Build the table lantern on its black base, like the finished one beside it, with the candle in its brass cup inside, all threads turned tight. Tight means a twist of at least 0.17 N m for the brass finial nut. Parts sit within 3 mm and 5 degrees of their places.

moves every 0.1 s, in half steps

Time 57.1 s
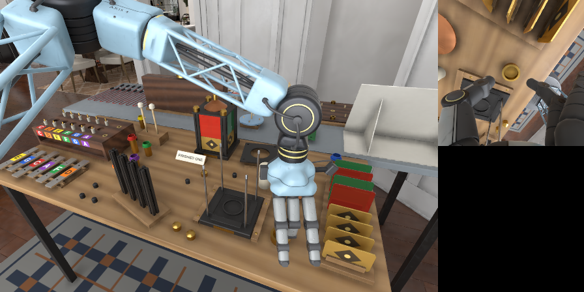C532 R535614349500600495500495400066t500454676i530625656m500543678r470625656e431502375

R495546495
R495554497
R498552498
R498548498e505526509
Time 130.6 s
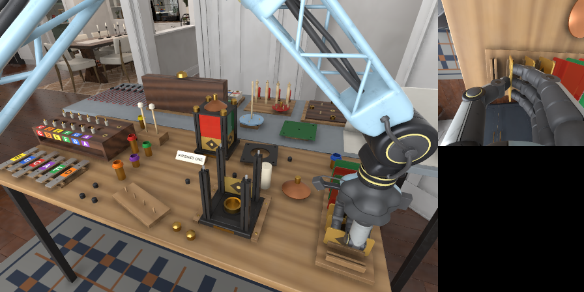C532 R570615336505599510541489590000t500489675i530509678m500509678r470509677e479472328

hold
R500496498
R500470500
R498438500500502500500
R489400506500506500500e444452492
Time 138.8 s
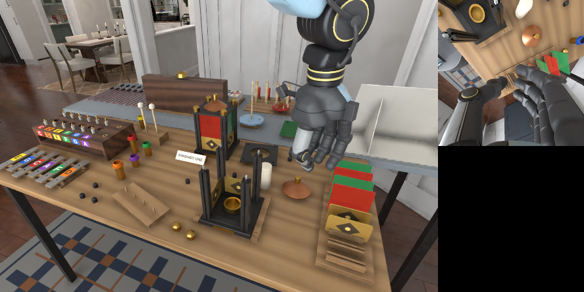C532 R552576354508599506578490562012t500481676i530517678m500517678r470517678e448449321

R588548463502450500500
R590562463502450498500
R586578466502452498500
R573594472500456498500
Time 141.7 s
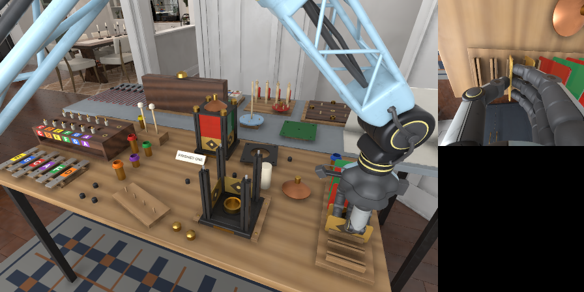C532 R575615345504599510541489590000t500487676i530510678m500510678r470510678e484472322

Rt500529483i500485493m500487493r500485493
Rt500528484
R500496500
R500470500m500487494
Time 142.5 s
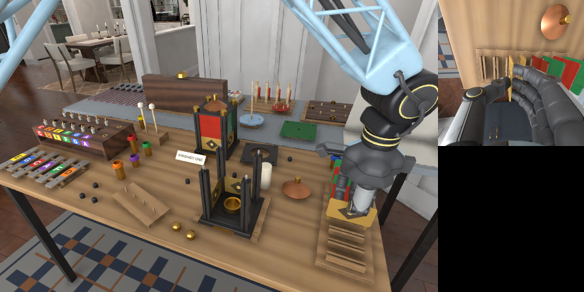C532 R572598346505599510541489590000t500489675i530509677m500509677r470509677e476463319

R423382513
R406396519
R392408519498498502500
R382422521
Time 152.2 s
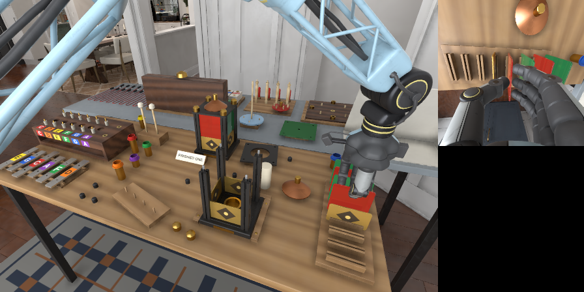C532 R583605364505599510541489591004t500485675i530511678m500512678r470512678e485478329

Rt500504500i500499500m500496500r500496500
Rt500504498i500497498m500499499r500498499
Rt500514493i500491496m500494497r500494497
Rt500524487i500486493m500488494r500488494
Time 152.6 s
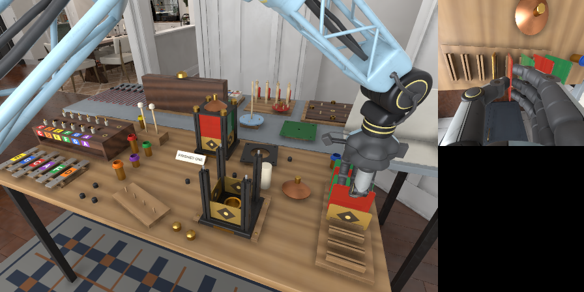C532 R583606364505599510541489591000t500488675i530509678m500509677r470509677e485478329

Rt500526486i500485493m500486494r500487494
Ri500484493r500487494
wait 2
R498472498
R496440501
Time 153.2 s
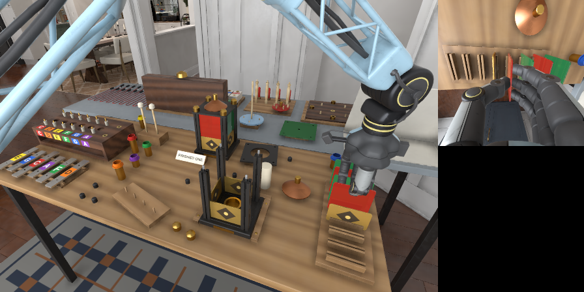C532 R583604364505599510541489590000t500489675i530508678m500509677r470509677e484477328

R486404504
R471388508e446444488
R448382516
R426388521
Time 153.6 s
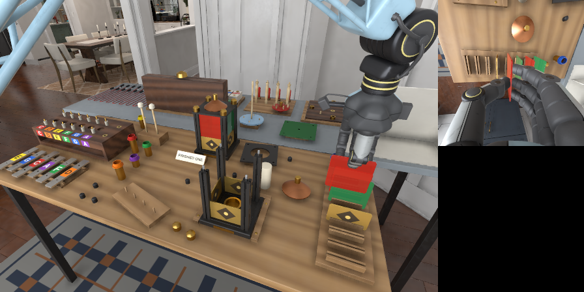C532 R576580366505599510541489590000t500489675i530508678m500509677r470509677e474466325

R407402527
R397416531
R386430534498498500500
R380440535498496502500
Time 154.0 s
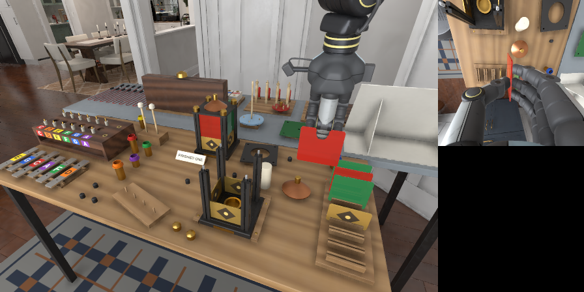C532 R555564372506599510540488591000t500489675i530508678m500509677r470509677e457453320

R374452538
R372462538
R366472539500498500500e417460469
R366482539500496500500
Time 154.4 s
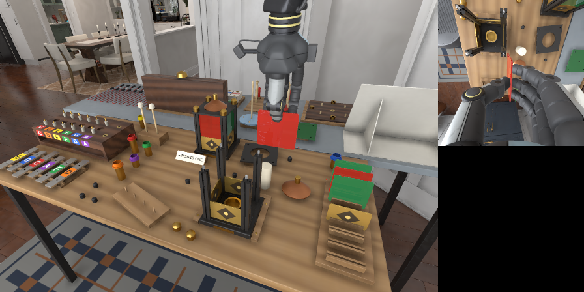C532 R530556379506599510539488591000t500489675i530508678m500509677r470509677e440443314

R374498538
R390514534498498502500
R428532522
R465542509
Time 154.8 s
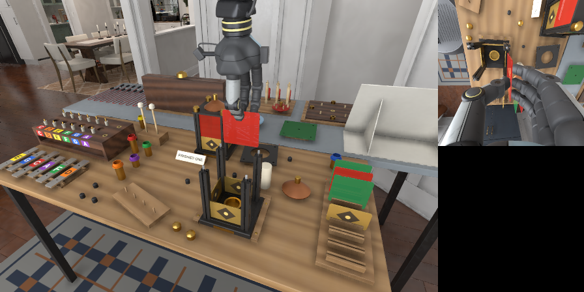C532 R510559385505599510538489592000t500489675i530508678m500509677r470509677e429439309

R492534501
hold
hold
hold
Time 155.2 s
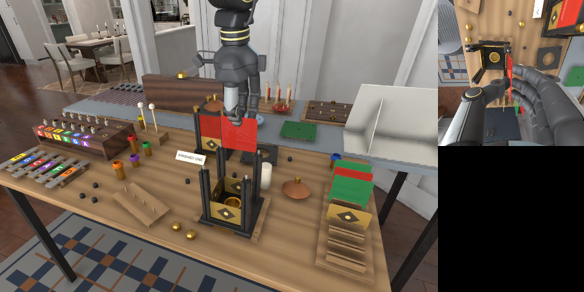C532 R510562385505599510538489592000t500489675i530508678m500509677r470509677e430440311

hold
R500502500
R500504500500502500500
R500508500500504500500
R500510500
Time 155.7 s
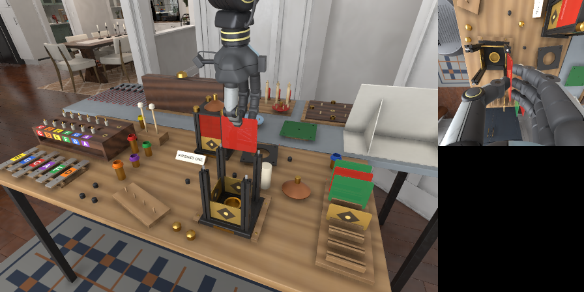C532 R510563385505599510539489591000t500489675i530508678m500509677r470509677e430440311

R500512500
R500514500
R500512500
hold
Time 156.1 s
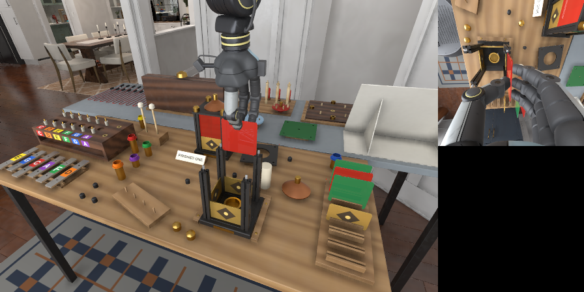C532 R510565385505599510539489591000t500489675i530508678m500509677r470509677e430440312

R500502498
hold
hold
R500534500t500523488i500486494m500488495r500488495
R500566498t500519490i500488495m500490496r500490496
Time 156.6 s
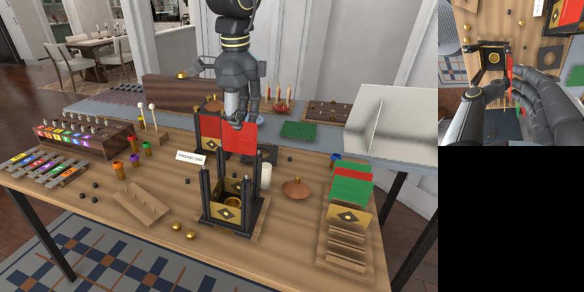C532 R510566385505599510539489591000t500489675i530508678m500509677r470509677e431441313

R500594498502500500500t500517492i500490496m500491497r500491497
R500594500t500515493i500491496m500492497r500492497
R500586498t500513494m500493497
R500568500i500492497r500492497
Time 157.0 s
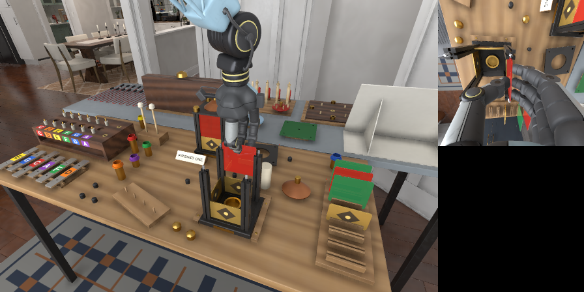C532 R510584385505599510539489591000t500488675i530508678m500509678r470509678e435445320

R500538500t500512494m500494497r500493497
R500514498i500493497
Rt500511495
Rm500494498r500494497
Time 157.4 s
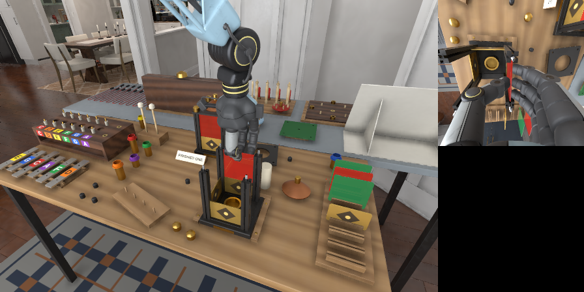C532 R510589385505599511539488591000t500488675i530508678m500509677r470509678e437446322

hold
Rt500506498i500496499m500497499r500497499
R500504500t500499500i500499500m500499500r500499500
Ri500501500m500501500r500501500
R500502500
Rt500499500i500501500m500501500r500501500
R500500500i500501500m500501500r500501500
R500484500t500496500i500505500m500504500r500504500
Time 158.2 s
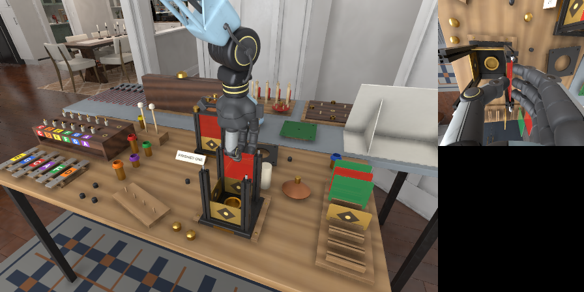C532 R510589385505599511539488591002t500486675i530510678m500511678r470511678e437447322

R500456500t500496500i500504500
R508426497i500504500m500504500r500504500e473478469
R521406491i500503500m500503500e477476463
R551414479i500503500r500502500
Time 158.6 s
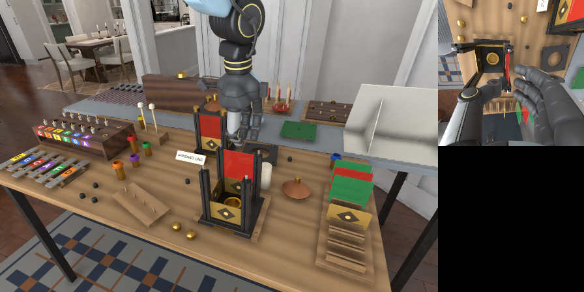C532 R513573384505599511539488591010t500482675i530515678m500516678r470516678e433443317

R589442459498502500500
R618480447t500499501
R630508445
R628526446
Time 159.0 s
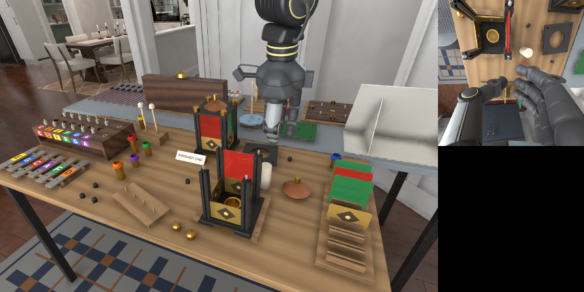C532 R532568375505599510540489591012t500481676i530517678m500516678r470517678e442445316

R625538444m500501500
R620550447500502500500
R618558447
R612570450
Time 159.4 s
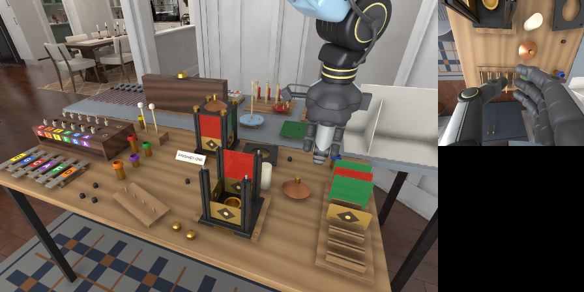C532 R559579363504599509541490591013t500481676i530517678m500517678r470517678e459454320

R606580453e587560518
R593590459502502498500
R576598467
R549594477
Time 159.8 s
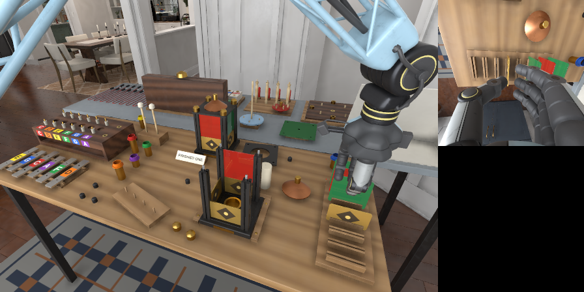C532 R577596355504599510541490590013t500481676i530517678m500517678r470517678e477466323

R525578490500500498500
R504552499
R498524500
hold
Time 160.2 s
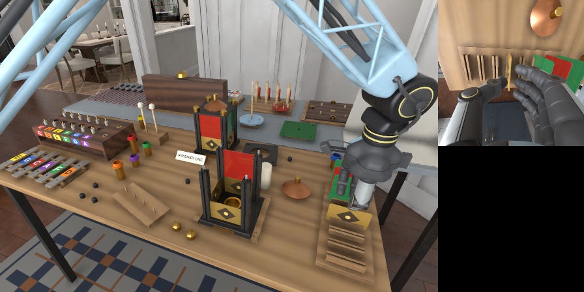C532 R579605354504599510541490590013t500481676i530517678m500517678r470517678e483472324

R500500500
hold
hold
hold
R500522500
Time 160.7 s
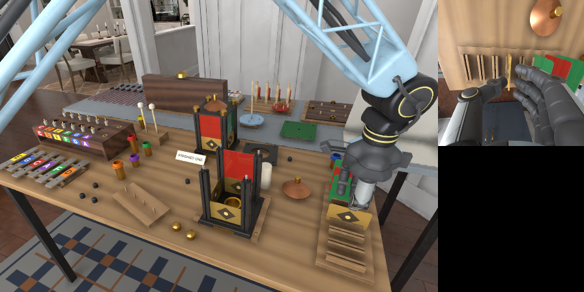C532 R579605354505599510541489590013t500481676i530517678m500517678r470517678e483472324

R500544502
R500554502
R498546502
R498528500
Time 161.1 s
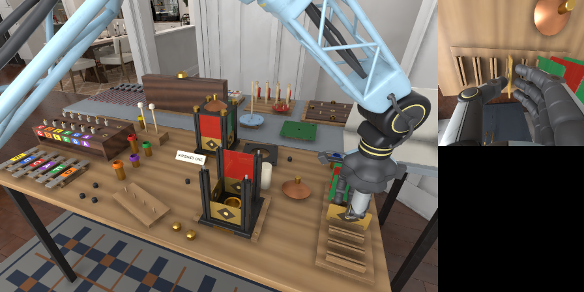C532 R579613355504599509541490590013t500481676i530517678m500517678r470517678e486476326

hold
hold
hold
Rt500504500i500496500m500497501r500497501
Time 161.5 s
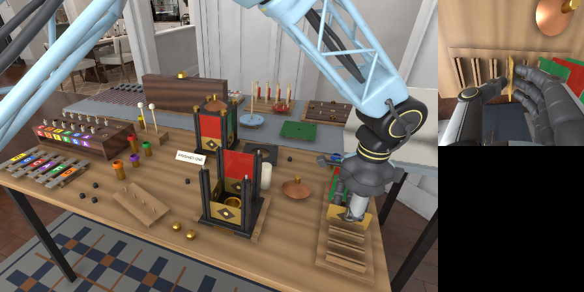C532 R579615355505599510541489590013t500481676i530517678m500517678r470517678e486477326

Rt500506500i500495500m500496501r500496501
Ri500495500m500495500r500495500
Rt500506500i500494500m500494500r500494500
Rt500506500i500495500m500494500r500494500
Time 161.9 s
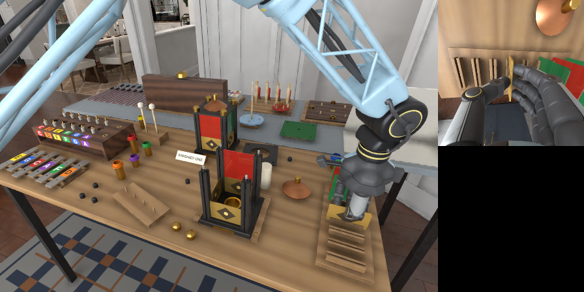C532 R579615355505599510541489590001t500487676i530511679m500511679r470511679e486476326

Rt500502500i500495500m500494500r500495500
Rt500510495i500495497m500495497r500495497
Rt500521488i500490494m500491494r500490494
Rt500529483i500486493m500487493r500486493
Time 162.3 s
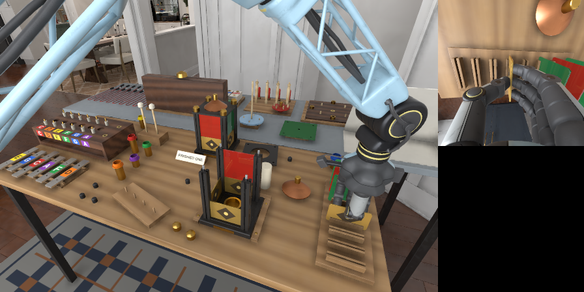C532 R579615355505599510541489590000t500489675i530509678m500510678r470509678e486477326

Rr500486493
Ri500485494m500486494
hold
Ri500485493r500486494
hold
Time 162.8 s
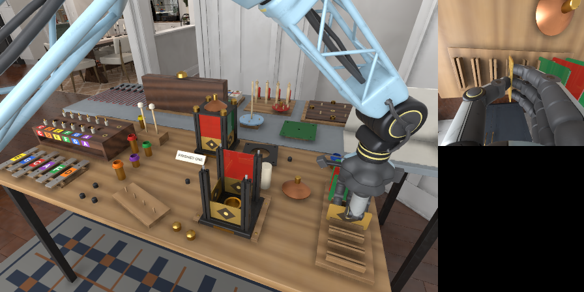C532 R579615355505599510541489590000t500489675i530509678m500509677r470509677e486477326

hold
R500472500
R496440501
R478404505500506500500e444446492
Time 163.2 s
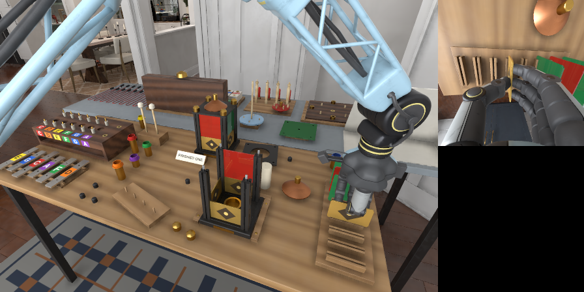C532 R579610355505599510541489590000t500489675i530509678m500509677r470509678e484474325

R455392508500516500500e423434497
R434392515500536500500
R419400515500556500500
R415416516498566502500
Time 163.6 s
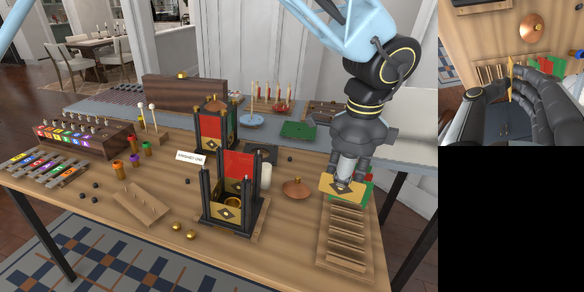C532 R570591357507599509556488582000t500489675i530509678m500509677r470509678e467460325

R417430516498568502500
R421440515498568502500
R422448517500568500500
R420452517498566500500
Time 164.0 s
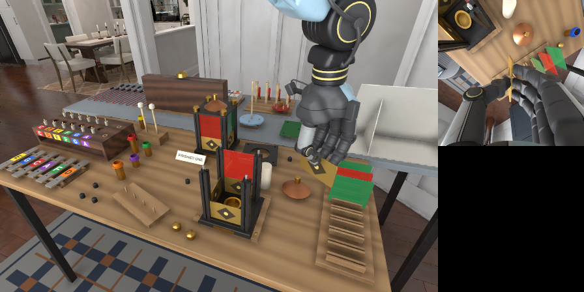C532 R554577360510599506587488548000t500489675i530509678m500509677r470509678e447452326

R420456517498564502500e411480511
R420460517498564502500
R418466518500562502500
R412472519498560502500
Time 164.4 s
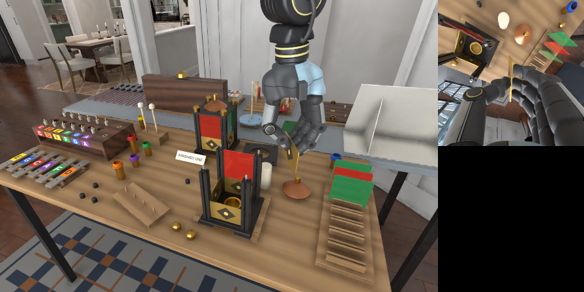C532 R536567364511599500599489501000t500489675i530509678m500509677r470509678e430448327

R407488517498560500500
R404506520498556500500
R429532514498540500500
R467546507498520502500
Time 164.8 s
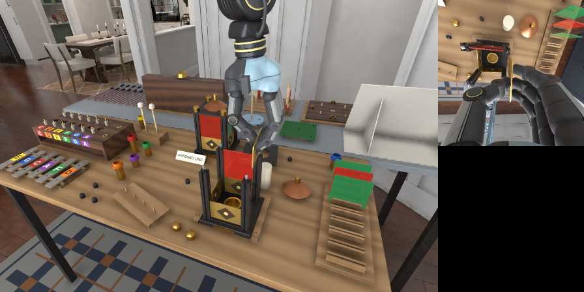C532 R518567367511599496593488465000t500489675i530509678m500509677r470509678e416447328

R496538503500508502500e499514524
R502518500
hold
hold
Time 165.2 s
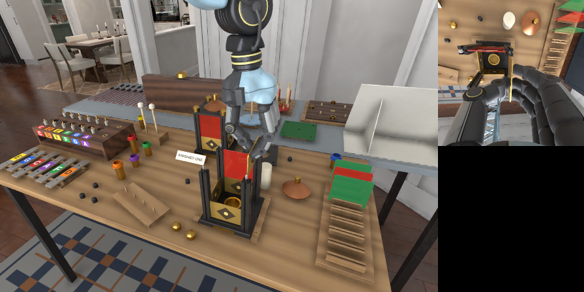C532 R517572367510599496592489462000t500489675i530509678m500509677r470509678e416449331

hold
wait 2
R500502500
R498504500
R498508500
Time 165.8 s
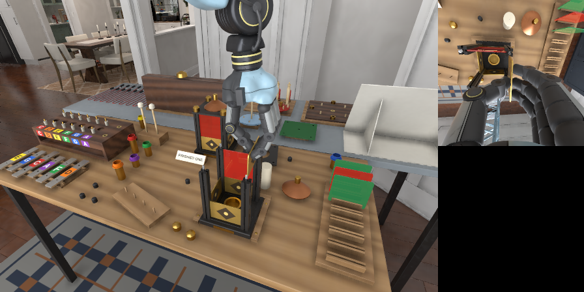C532 R517572367510599496592489462000t500489675i530509678m500509677r470509678e416449331

R498510500
R500512500
R500512500
R500510500
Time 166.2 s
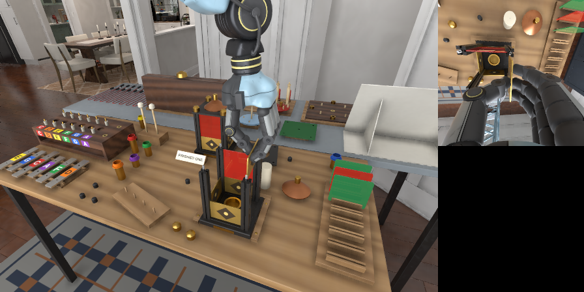C532 R517574367510599496592489462000t500489675i530509678m500509677r470509678e417449332

hold
hold
hold
R500528500t500524487i500486494m500488495
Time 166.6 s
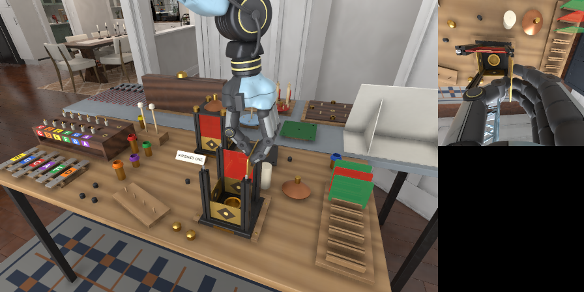C532 R517575367510599496592489462000t500489675i530509678m500509677r470509678e417449332

R500556500500500498500t500521489i500488495m500490496r500488495
R500582500t500519491i500490496m500491497r500490496
R500588500t500517492i500491496m500492497r500491496
R500590500t500515492m500493497
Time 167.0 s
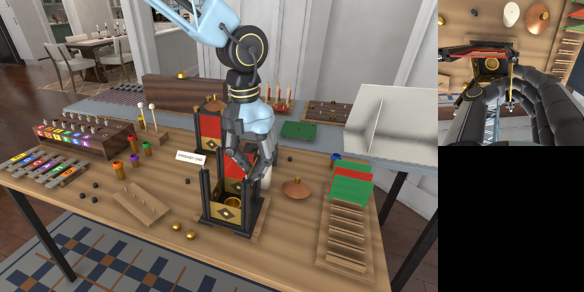C532 R517590367511599495592488462000t500489675i530509678m500510678r470510678e420454338

R500592500t500515493i500492496r500492496
R500592498t500514494i500492497r500492497
R500588498m500494498
R500574500t500513494
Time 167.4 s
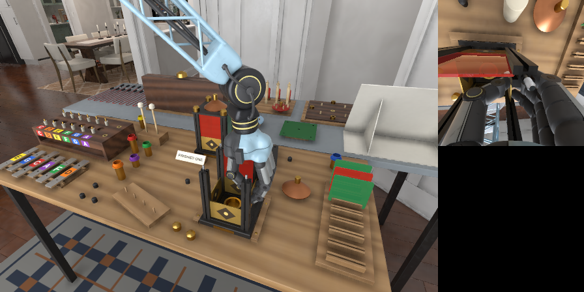C532 R517608367511599495592488462000t500489676i530510678m500510678r470510678e427461346

R498556500r500492497
R498530500
Ri500493497r500493497
hold
Rt500512495
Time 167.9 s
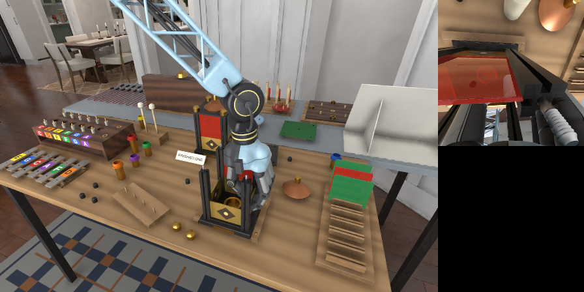C532 R517613367511599496592488462000t500489675i530510678m500510678r470510678e429464349

Ri500492497
Rt500506498i500496499m500497499r500496499
Rt500501500i500499500m500499500r500499500
R500504500t500499500i500501500m500501500r500501500
R500502500
R500486500t500499500i500501500m500501500r500501500
R500458498i500501500m500501500r500501500e472482486
R500428498t500495499i500505499m500505499r500505499e462468473
